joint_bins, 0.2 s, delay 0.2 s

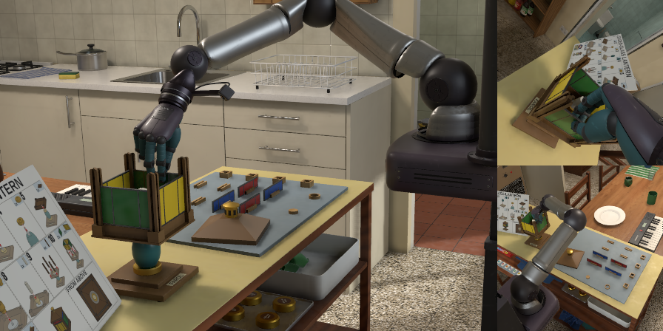R joints 10 63 66 81 -33 39 -52, 537 359 1068, 14 5 -99, -9 100 4, 0, tips 16 39 124, 24 53 126, 7 53 126, -10 43 56, -22 42 51. Torso joints 795. Base. Camera -282 1546 1460, 45 -86 -26, -89 -46 -3

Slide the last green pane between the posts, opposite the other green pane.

129 124 131 127 130 133 128 46 128 120 127 128 136 128 128 137 128 128 127 130 128 128 128 128 128 128 128
